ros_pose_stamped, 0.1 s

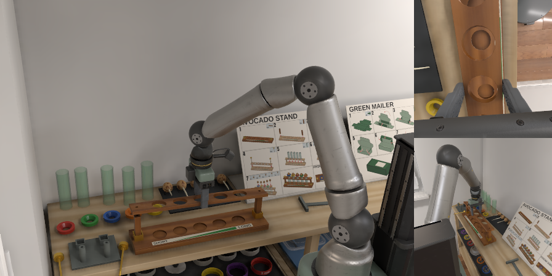R 342 -340 133, -1 0 -100, 0 100 0, 58. Base. Camera 765 865 985, -30 -84 -45, -95 33 3
pose: {position: {x: 0.3418, y: -0.3398, z: 0.1325}, orientation: {x: -0.002, y: -1.000, z: 0.002, w: 0.005}}
gripper: {position: 0.0579}
base: {forward: 0.0000, left: 0.0000, turn_left: 0.000}

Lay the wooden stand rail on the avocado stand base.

pose: {position: {x: 0.3414, y: -0.3401, z: 0.1297}, orientation: {x: -0.001, y: -1.000, z: 0.002, w: 0.004}}
gripper: {position: 0.0479}
base: {forward: -0.0001, left: 0.0000, turn_left: 0.000}
